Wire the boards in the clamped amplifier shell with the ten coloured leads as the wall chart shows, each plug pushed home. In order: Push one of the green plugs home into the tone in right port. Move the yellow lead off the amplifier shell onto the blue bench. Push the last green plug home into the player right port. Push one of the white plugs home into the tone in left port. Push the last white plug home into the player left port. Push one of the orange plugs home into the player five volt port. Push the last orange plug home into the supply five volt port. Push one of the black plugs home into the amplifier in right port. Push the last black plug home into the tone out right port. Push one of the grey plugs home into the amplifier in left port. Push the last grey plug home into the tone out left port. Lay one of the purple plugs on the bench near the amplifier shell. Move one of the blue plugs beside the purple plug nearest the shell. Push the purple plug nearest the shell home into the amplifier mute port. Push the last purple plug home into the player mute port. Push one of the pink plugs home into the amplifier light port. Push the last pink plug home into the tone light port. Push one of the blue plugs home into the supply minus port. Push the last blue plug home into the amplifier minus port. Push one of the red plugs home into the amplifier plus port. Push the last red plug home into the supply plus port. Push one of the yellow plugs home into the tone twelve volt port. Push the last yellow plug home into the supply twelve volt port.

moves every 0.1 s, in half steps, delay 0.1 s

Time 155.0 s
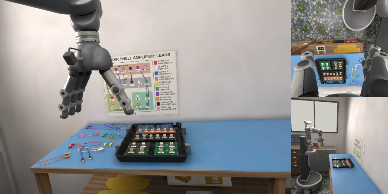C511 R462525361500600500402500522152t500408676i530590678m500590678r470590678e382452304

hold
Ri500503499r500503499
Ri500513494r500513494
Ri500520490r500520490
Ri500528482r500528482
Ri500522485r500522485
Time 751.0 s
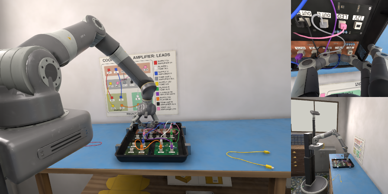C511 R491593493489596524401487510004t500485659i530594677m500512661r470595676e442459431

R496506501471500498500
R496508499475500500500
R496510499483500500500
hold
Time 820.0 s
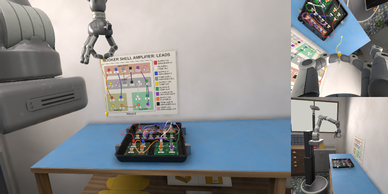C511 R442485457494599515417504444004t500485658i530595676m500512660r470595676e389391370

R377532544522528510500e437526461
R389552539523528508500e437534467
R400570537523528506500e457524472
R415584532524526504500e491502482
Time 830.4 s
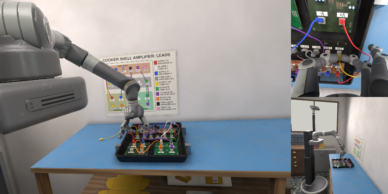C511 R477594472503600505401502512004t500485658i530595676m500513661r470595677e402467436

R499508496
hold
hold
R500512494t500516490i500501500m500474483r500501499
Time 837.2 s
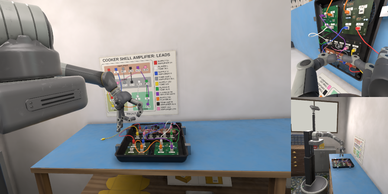C511 R478569469556582491419557513013t500481658i530623659m500517660r470625657e367482417

R455488518496536524500
R443504522498546537500
R436510526497552544500
R433510527499554546500
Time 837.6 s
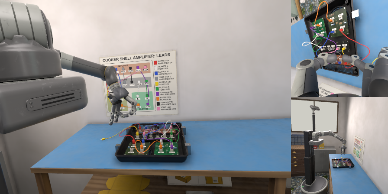C511 R467567473534591475417541536013t500481658i530623659m500517660r470625657e375472423

R431510527500556549500
R429510526501558551500
R429510526503558552500
R430510524503558552500
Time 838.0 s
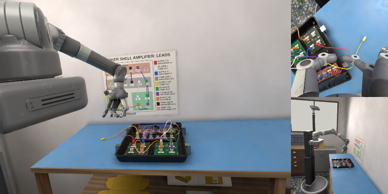C511 R450570479489595470430514570013t500481658i530623659m500517660r470625657e397459433

R431514522501558551500
R433518521502556549500e582494514
R443528518502546543500e564508510
R452542515503536535500e552524510
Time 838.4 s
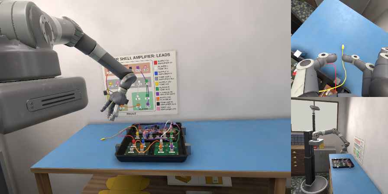C511 R434573484447584485463494593013t500481658i530623659m500517660r470625657e415455437

R466560511502526524500e537544511
R478572507502516513500e526552509
R488572504502508507500e519554507
R495564502
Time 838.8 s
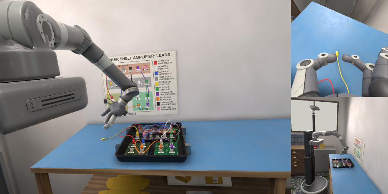C511 R427587486434575494480489597013t500481658i530623659m500517660r470625657e424464439

R496550499
R498536499
R500520500
R500508500
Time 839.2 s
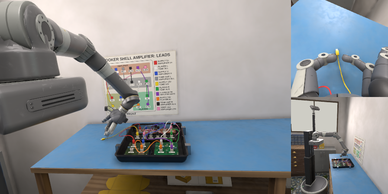C511 R427597486433574495480489597013t500481658i530623659m500517660r470625657e426473440

hold
R500500500
hold
R500500500
hold
R496504499501498496500
R492508497500494494500
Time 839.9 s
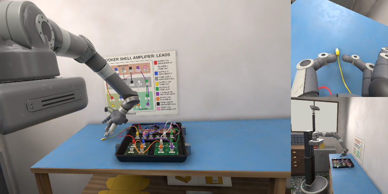C511 R427597486434575496481489597013t500481658i530623659m500517660r470625657e426474440

R489514496501492490500
R487520495502490488500
R485522495502490488500
R487522495501492490500
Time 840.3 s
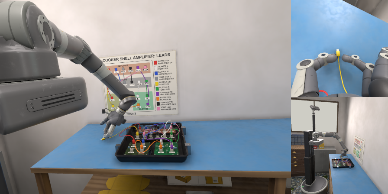C511 R424601486439579493474489596013t500481658i530623659m500517660r470625657e420475440

R492518497500496494500
R494514498
R498508499501500498500
R498504499
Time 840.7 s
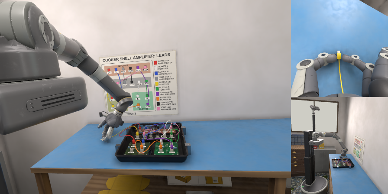C511 R422604485443582491470490595013t500481658i530623659m500517660r470625657e417477439

hold
hold
hold
Rt500504501i500502498m500495500
hold
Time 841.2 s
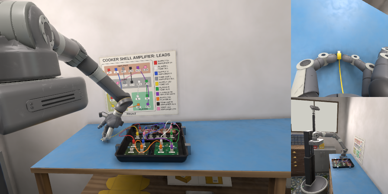C511 R422605485444582491470490595013t500481657i530623659m500517660r470625657e416477439

Rt500504500m500495500
Rt500499500m500499500
Rt500501499i500502499m500496498r500498502
Ri500499501m500495497r500494505
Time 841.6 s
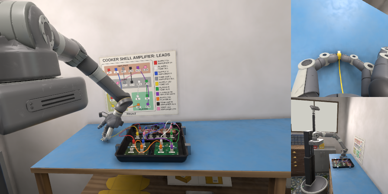C511 R422605485444582491470490595006t500484658i530622659m500513661r470625657e416477439

Rt500503499i500497502m500495497r500493506
R500502500i500495504r500492506
R500500500r500492506
R501496498i500494505r500492506
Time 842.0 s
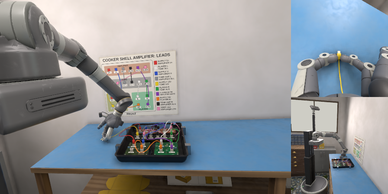C511 R422605485444582491470490595005t500483658i530619662m500512659r470621660e416477439

R499488497i500494504m500495498r500493505
R499474497t500504498i500494504r500493505
R500468500i500496503m500494498r500492505
R500472500i500492505m500495498r500492505
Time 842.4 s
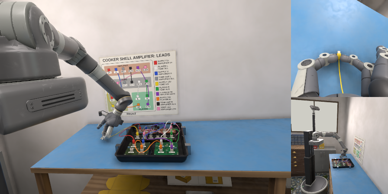C511 R422602485444582491470490595005t500484658i530612667m500512660r470613666e415474439

R500482500t500503498m500496498r500492505e490494499
Ri500496503r500494504e492502499
Ri500497502
Ri500498501
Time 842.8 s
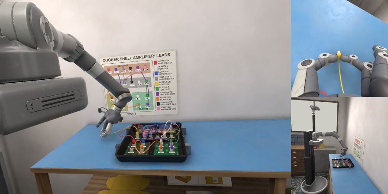C511 R422598485444582491470490595005t500484658i530606671m500512660r470605671e413472439

Ri500500499
Ri500500499
R500498500i500499500m500495497
R504490495503496497500t500505497i500495503m500493496r500497501
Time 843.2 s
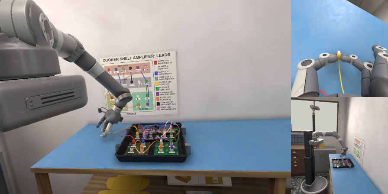C511 R422598485444582491470490595005t500484658i530605671m500512660r470603672e414472439

R510478491509490493500i500493504r500495502
R516462484514482486500i500493503m500492496r500494503
R523450476517476481500i500495502
R533438467526468475500t500506497i500497501r500497502
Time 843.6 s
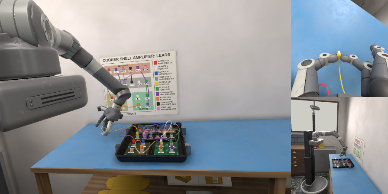C511 R425593483449586492462486592005t500484658i530598675m500512660r470598674e408466437

R541430457530460468500t500507496m500490495e403440457
R548432449533456465500t500508496i500499501m500488494e399452450
R553442445535454466500t500509495m500486493r500499500e410468449
R561456441533456467500t500510494m500485491e412492450
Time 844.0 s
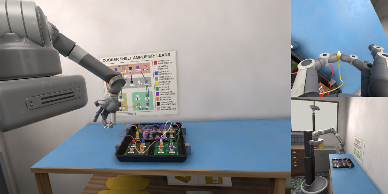C511 R434579474470595502435478572005t500484658i530596676m500512660r470596676e389453429

R564468440533458467500t500511494m500483490e422514456
R564482438533458467500i500499500e440528466
R567492437532460469500t500511493e460542482
R571504436530460470500e482556498
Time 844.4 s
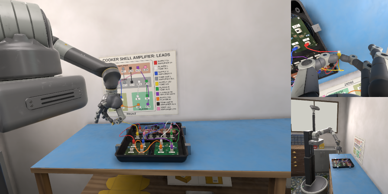C511 R448571461491597522410482541004t500484658i530595676m500512661r470595676e374454420

R574514433527460471500e505566515
R569526437522462480500e539572535
R561538447517466489500
R549552458515476493500
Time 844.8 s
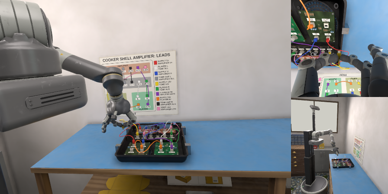C511 R464574447500592540401496509004t500484658i530594676m500512661r470595676e375468423

R534558470518486491500
R517556481516496491500e526558511
R506550489512502489500e497548497
R499538496507504492500e488532492
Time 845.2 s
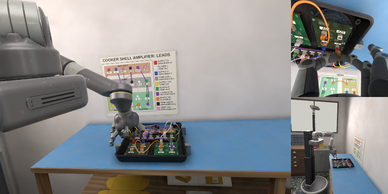C511 R472586441500586551400502497004t500484658i530594676m500512661r470595676e387481430

R501526498
R501514498t500509494m500486492r500499501
R500506500t500506496i500499501m500491495r500498501
Rt500505497m500492496r500499501
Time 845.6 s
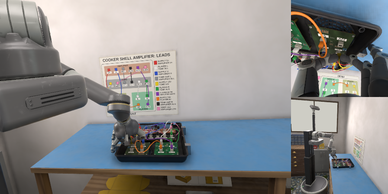C511 R472592440504584553400506498004t500484658i530594676m500512661r470595676e386486429

hold
hold
R500508500i500501499
R501516498
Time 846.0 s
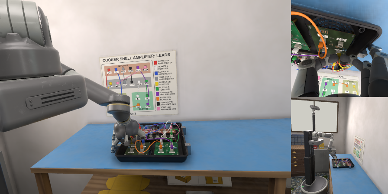C511 R472592440504585553400506498004t500484658i530594677m500512661r470594677e386486429

R501516498
R501512498498500499500t500506497m500491495r500500499
R500504494492500499500
R499498491485498499500
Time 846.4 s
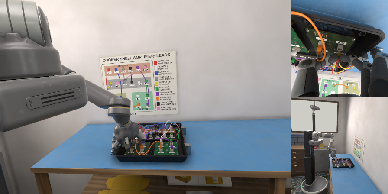C511 R472596440504585553400506498004t500484658i530594676m500512661r470594677e387488429

R499494491481498500500
R501494492481498500500m500490494r500501500
R501496492481498500500m500491495
R501496492481498500500e484502490
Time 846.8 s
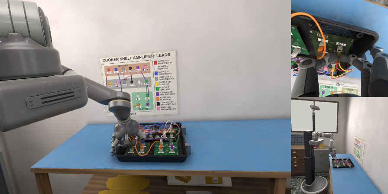C511 R472595438504591542400506496004t500484658i530595676m500512661r470594676e383487427

R501496492481498500500e484504490
R501496492484498498500
R501498496490498499500
hold
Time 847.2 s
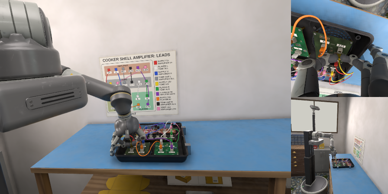C511 R472594436504596529400506493004t500484658i530595676m500512661r470595676e380487425

hold
hold
R500494500502500501500
R499488502506502502500
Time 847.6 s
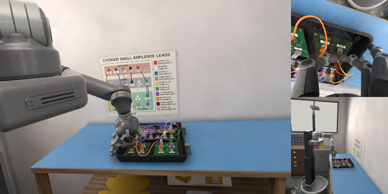C511 R472594436504596528400506493004t500484658i530595676m500512661r470595676e380487425

R500484500504510506500
R499484496500518511500
R500490489500522513500
R500496483500522511500
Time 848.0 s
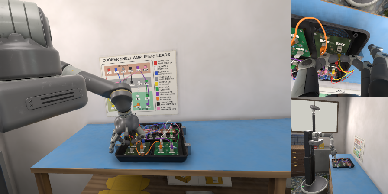C511 R472591436501595530400501500004t500484658i530595676m500512661r470595676e383482427

R500500487500514506500
Re502502501
hold
hold
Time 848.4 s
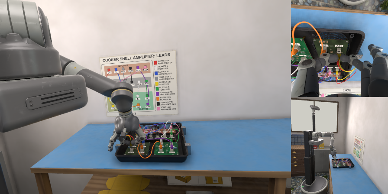C511 R472591433500595530401496511004t500484658i530595676m500512661r470595676e386480429

hold
R500504500
R500508500
R500510500
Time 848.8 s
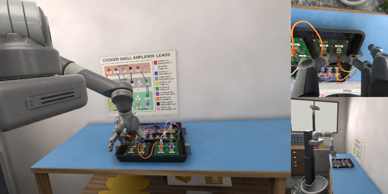C511 R472591433500596530401496511004t500484658i530595676m500512661r470595676e386480429

R500508500
R500506500
R500506500
R502506501
